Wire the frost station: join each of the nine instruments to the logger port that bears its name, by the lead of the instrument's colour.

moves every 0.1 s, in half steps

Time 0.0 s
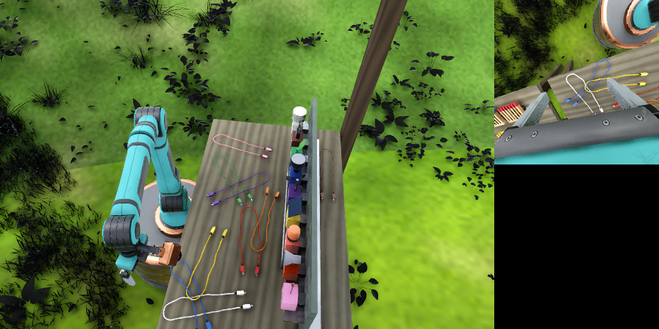C551 R415774368500600500524500597110

R499498503500500500460
R503500508499500498460
R511502517498500494460
R527508535497498488460
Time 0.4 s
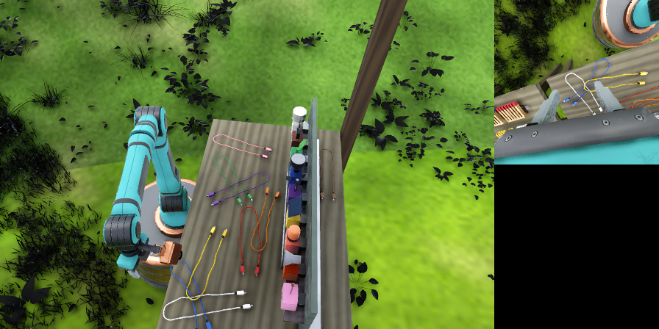C551 R416775369502600500524500597055

R544514555494496480464
R562524574493496471500
R575530588492496465500
R583532597492496462500
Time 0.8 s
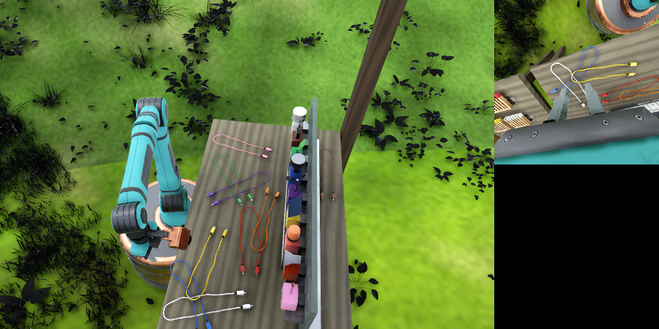C551 R427780381518598496521500598030

R587534599491494460500
R588534601493494459500
R587534599492494458500
R587534599495494458500
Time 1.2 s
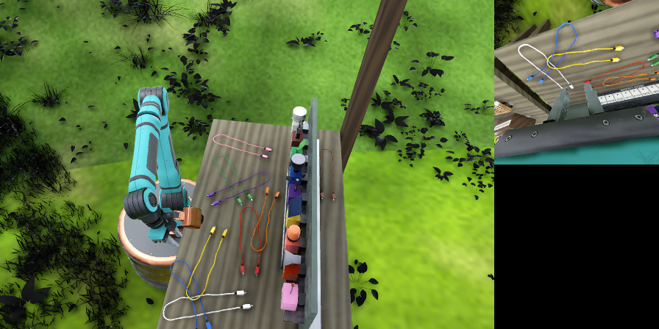C551 R443786398541591492518500598030

R588532601495494458500
R582532595494494461500
R574528586494496464500
R557522568496496472500
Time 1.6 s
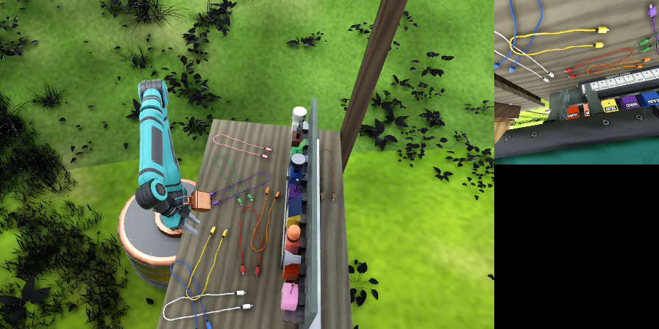C551 R457792414560579491515500599030

R541514550499496479500
R523508528500498488500
R510504512
hold
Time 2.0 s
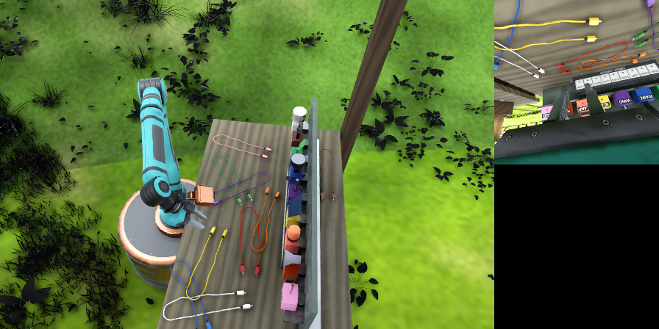C551 R461793419566575491514500599030

R498498501
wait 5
R496496500
hold
R498496501499500498500
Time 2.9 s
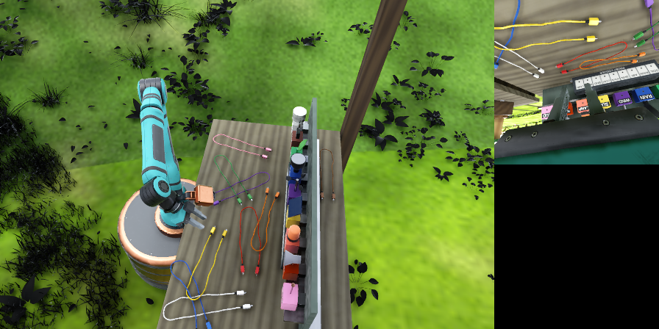C551 R461793419566575491514500599030

R498498501
hold
R499500498500500500497
R507504493500506500500
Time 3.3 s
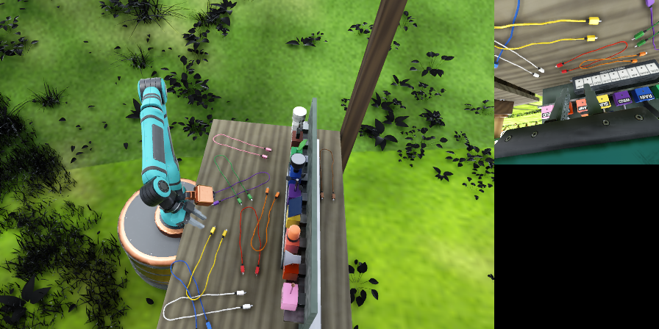C551 R461793419566574490514500599027

R519510485501514502500
R539520473501528502500
R558528461502542503500
R573536451499556503500
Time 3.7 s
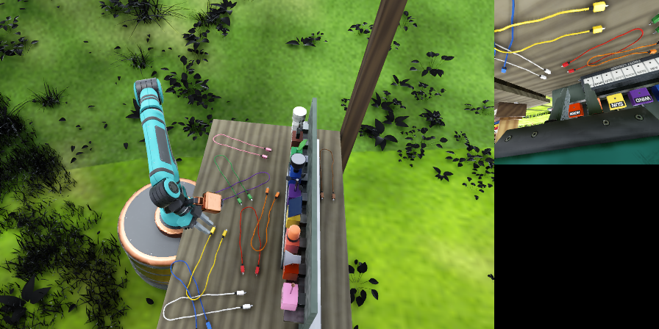C551 R469797414562576480532499595027

R581540448499564503500
R580538454497566499500
R574536460497564495500
R563530469494558494500
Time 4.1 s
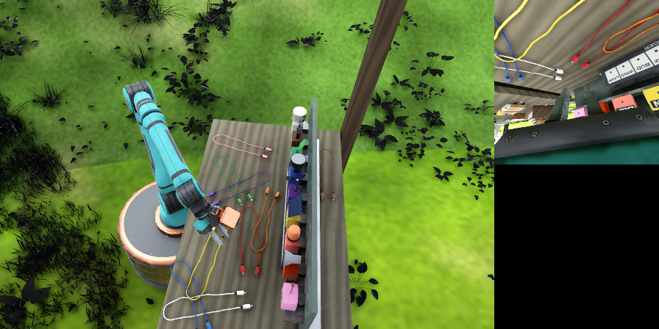C551 R482805406550576458565500576027

R556526476493554493500
R551522479492550495500
R548522482492548495500
R548522482492546495500
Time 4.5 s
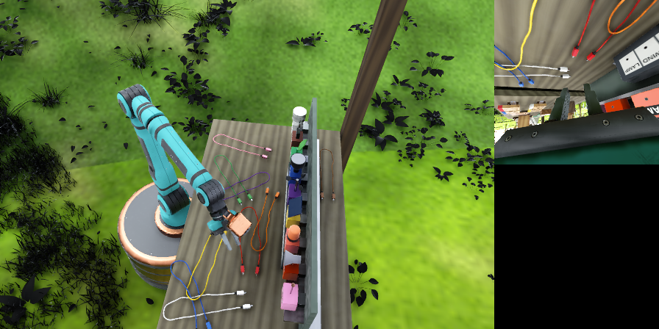C551 R492809402536573441585500553027

R548522482492548495500
R549524480492552495500
R554526480493554497500
R559528477492560498500
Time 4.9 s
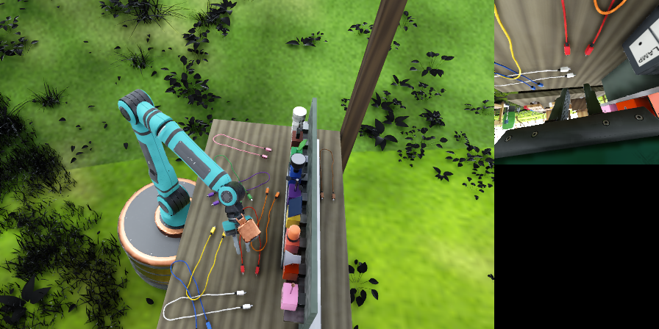C551 R501814398517570430597500524027

R562530475490564499500
R560538476487562499500
R554544480486554500500
R538550485484540501500
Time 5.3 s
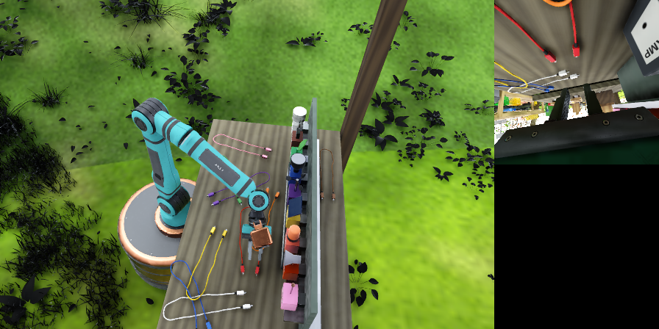C551 R511821394491564424599500489027

R523554492484528501500
R511548495485514502500
R503538501489506502500
R498522501
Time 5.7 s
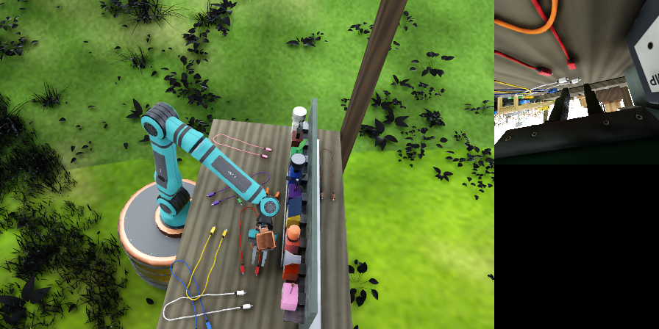C551 R514830393483558420598500480027

hold
R498500501
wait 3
R498504501502502499500
R498512501504502500500
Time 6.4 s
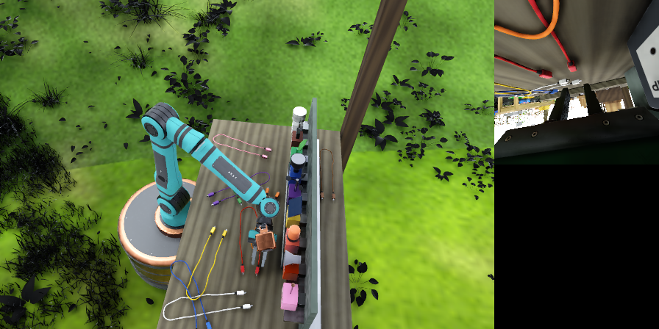C551 R514831393483558420598500479027

R498526501508504497500
R498536501511506498500
R499542503
R499542503506504498500
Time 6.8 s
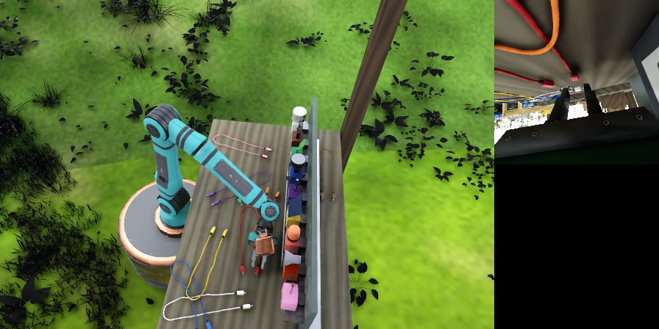C551 R514836393481562424597500477027

R499532503
R498520501
R498508501
hold
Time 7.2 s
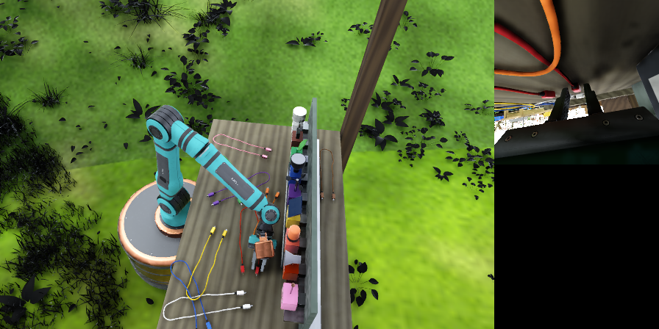C551 R514841393481563425597500476027

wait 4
R499496503
hold
hold
R499496503500500500473
hold
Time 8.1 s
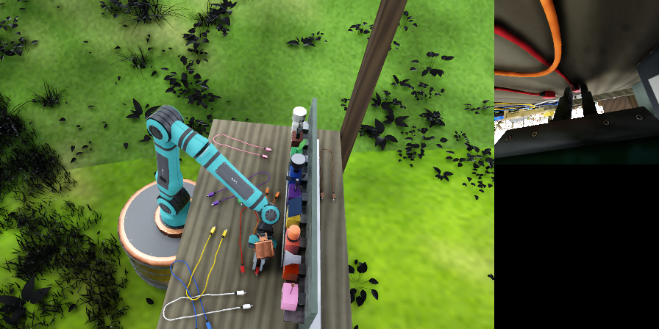C551 R514841393481563425597500476014

hold
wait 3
R498490501
R498478501
R498456501
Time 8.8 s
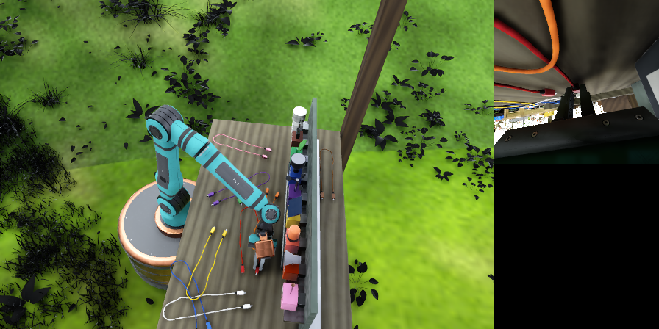C551 R514839393481563425597500476013

R498434501500498500500
R496414500503494498500
R490402499506486498500
R482400497511472498500
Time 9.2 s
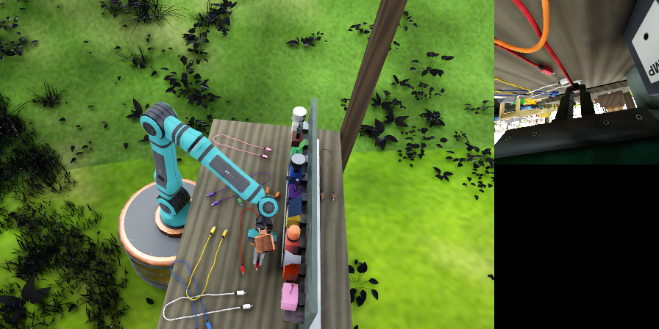C551 R513825393485565426598500481013

R473404496513460499500
R467412493516450499500
R461420491518444498500
R460424490517440501500
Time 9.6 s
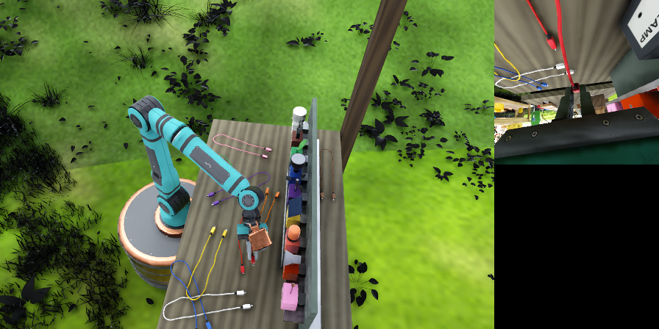C551 R507811391507573432599500511013

R460426490517438501500
R463428490515438505500
R467432490513438506500
R477442491508438505500
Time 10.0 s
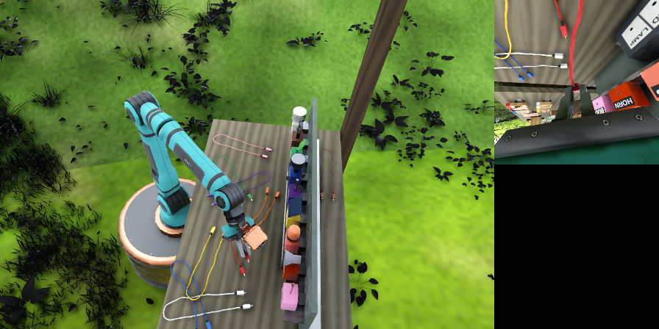C551 R501798389528579445589500546013

R488458489503436501500
R501482487498436497500
R512498485493436493500
R520508483491436489500
